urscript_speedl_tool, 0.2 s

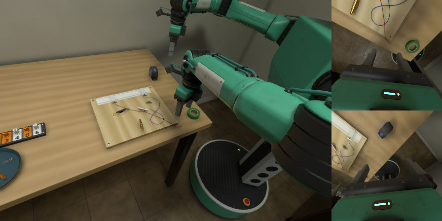R 89 381 805, 0 100 0, 19 0 98, 110. L 136 457 462, 0 100 0, 66 0 75, 60. Camera 584, 10 71 69, 99 -14 0

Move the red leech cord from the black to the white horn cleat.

speedl(in_tool([0.000, 0.000, 0.000, 0.00, 0.00, 0.00]), a=5) # right
rq_move(0) # right
speedl(in_tool([0.003, -0.002, -0.098, 0.00, 0.00, 0.00]), a=5) # left
rq_move(116) # left
